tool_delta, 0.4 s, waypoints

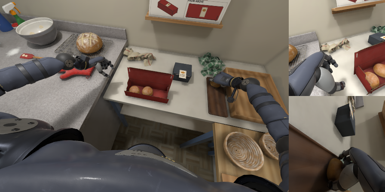R 498 608 464, 34 83 45, -79 0 61, 44, tips 15 7 125, 15 87 126, 6 44 72, -10 40 64, -22 39 58. L -204 485 455, 50 86 -6, -27 9 -96, 29, tips 15 -16 125, 15 -77 125, 6 -44 74, -10 -40 66, -21 -39 60. Base. Camera 636, 0 86 51, 100 0 0

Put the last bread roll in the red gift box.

R497500492500500500495t500504500i500498500m500500498r500501498l501501498 L501500501500500500490t500490500i500508500m500500500r500501500l500500501 B500500500
